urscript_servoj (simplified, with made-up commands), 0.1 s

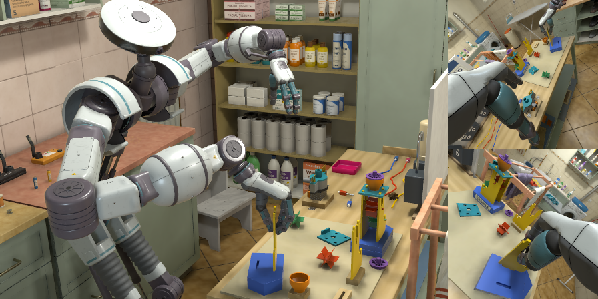R joints 88 66 -67 130 48 -71 54, 640 -235 1014, 6 -2 -100, 98 17 6, 0, tips 21 45 153, 29 64 155, 6 67 154. L joints 96 97 -52 132 110 -66 -7, 470 362 1195, 0 0 -100, -72 70 -1, 119, tips 22 14 152, 30 -130 154, 6 -130 154. Torso joints 472. Camera 1132 -1714 1784, -38 87 -33, 92 38 -4
right: servoj([1.5403, 1.1605, -1.1745, 2.2603, 0.8461, -1.2478, 0.9491])
right: rq_move(254)
right: set_thumb([0.021, 0.045, 0.153])
right: set_index([0.029, 0.064, 0.155])
right: set_middle([0.006, 0.067, 0.154])
left: servoj([1.6712, 1.6975, -0.9086, 2.3034, 1.9171, -1.1527, -0.1305])
left: rq_move(0)
left: set_thumb([0.022, 0.014, 0.152])
left: set_index([0.030, -0.130, 0.154])
left: set_middle([0.006, -0.130, 0.154])
set_torso([0.472])

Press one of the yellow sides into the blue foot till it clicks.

right: servoj([1.5396, 1.1604, -1.1746, 2.2602, 0.8453, -1.2475, 0.9492])
right: set_thumb([0.024, 0.062, 0.147])
right: set_index([0.029, 0.052, 0.150])
right: set_middle([0.006, 0.063, 0.152])
